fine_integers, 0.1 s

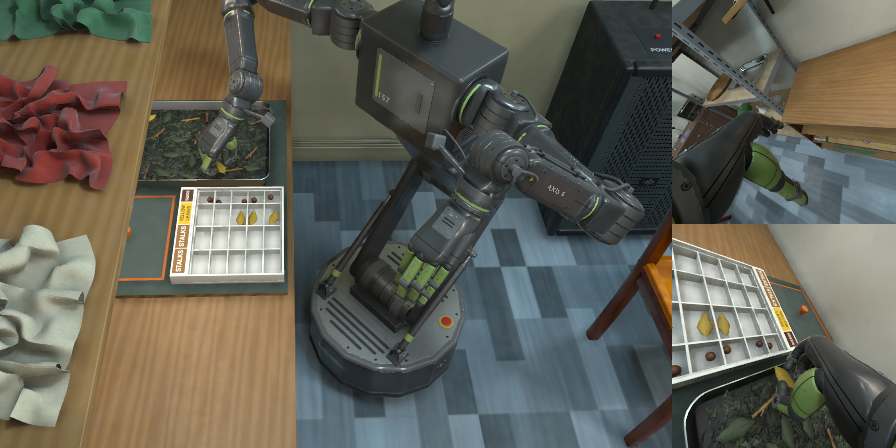R 398 -292 60, 2 0 -100, 100 2 2, 8, tips 17 31 106, 18 63 108, 6 44 69, -10 41 61, -21 40 55. L 463 374 385, 0 0 -100, -100 0 0, 96, tips 15 12 123, 21 -106 124, 4 -106 125, -13 -107 122, -28 -104 102. Base. Camera 1019 697 1231, -47 -44 -77, -72 69 5
39828,-29235,6001,21843,22345,158,753,1730,3075,10620,1774,6284,10765,626,4373,6852,-952,4124,6108,-2128,4008,5497,46330,37366,38473,22223,-22204,-61,9600,1507,1198,12309,2108,-10566,12423,399,-10620,12530,-1253,-10689,12154,-2814,-10438,10222,0,0,0

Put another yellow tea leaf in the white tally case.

44382,-24437,5931,23621,20420,226,493,1715,3224,10516,1801,6023,10645,623,4375,6844,-959,4140,6095,-2058,4027,5495,46343,37482,38426,22208,-22193,-54,9600,1507,1198,12309,2108,-10566,12424,399,-10620,12530,-1253,-10689,12155,-2814,-10438,10222,0,29,-1
